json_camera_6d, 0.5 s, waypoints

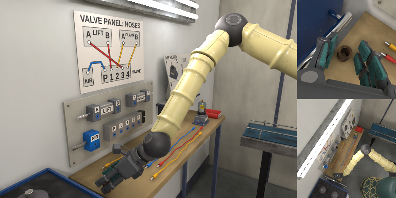R -143 279 714, -73 61 31, 22 -23 95, 46. Camera 485, 0 -97 -24
{"arm": {"position": [-0.143, 0.279, 0.714], "rotation": [-0.649, -0.760, -0.036, 0.217, -0.230, 0.949], "gripper": 0.046}}

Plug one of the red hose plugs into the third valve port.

{"arm": {"position": [-0.141, 0.242, 0.704], "rotation": [-0.659, -0.750, -0.051, 0.192, -0.233, 0.953], "gripper": 0.046}}
